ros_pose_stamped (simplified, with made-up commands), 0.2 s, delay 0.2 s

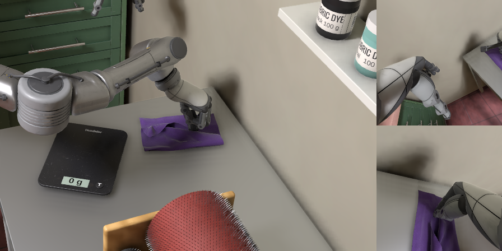R 755 -434 18, 6 -5 -100, 77 -63 7, 0, tips 17 44 136, 19 56 136, 7 47 78, -11 44 69. L 665 -133 205, 0 0 -100, -100 0 0, 104, tips 9 10 133, 25 -112 135, 6 -113 135, -11 -113 131. Camera 122 -1441 1047, 39 65 -65, 89 -45 9
right_pose: {position: {x: 0.7552, y: -0.4336, z: 0.0182}, orientation: {x: 0.903, y: 0.428, z: 0.016, w: 0.033}}
right_gripper: {position: 0.0000}
right_thumb: {thumb_x: 0.0174, thumb_y: 0.0443, thumb_z: 0.1355}
right_index: {index_x: 0.0188, index_y: 0.0556, index_z: 0.1358}
right_middle: {middle_x: 0.0070, middle_y: 0.0472, middle_z: 0.0780}
right_ring: {ring_x: -0.0106, ring_y: 0.0436, ring_z: 0.0693}
left_pose: {position: {x: 0.6645, y: -0.1329, z: 0.2047}, orientation: {x: -0.708, y: 0.707, z: 0.001, w: 0.000}}
left_gripper: {position: 0.1037}
left_thumb: {thumb_x: 0.0088, thumb_y: 0.0099, thumb_z: 0.1331}
left_index: {index_x: 0.0249, index_y: -0.1125, index_z: 0.1348}
left_middle: {middle_x: 0.0065, middle_y: -0.1126, middle_z: 0.1353}
left_ring: {ring_x: -0.0114, ring_y: -0.1132, ring_z: 0.1313}

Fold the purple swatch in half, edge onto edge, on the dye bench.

right_pose: {position: {x: 0.7554, y: -0.4317, z: 0.0244}, orientation: {x: 0.903, y: 0.428, z: 0.016, w: 0.034}}
right_thumb: {thumb_x: 0.0191, thumb_y: 0.0549, thumb_z: 0.1322}
right_index: {index_x: 0.0203, index_y: 0.0451, index_z: 0.1325}
right_middle: {middle_x: 0.0070, middle_y: 0.0473, middle_z: 0.0728}
right_ring: {ring_x: -0.0106, ring_y: 0.0436, ring_z: 0.0647}
left_pose: {position: {x: 0.6646, y: -0.1330, z: 0.2047}, orientation: {x: -0.707, y: 0.707, z: 0.001, w: 0.000}}
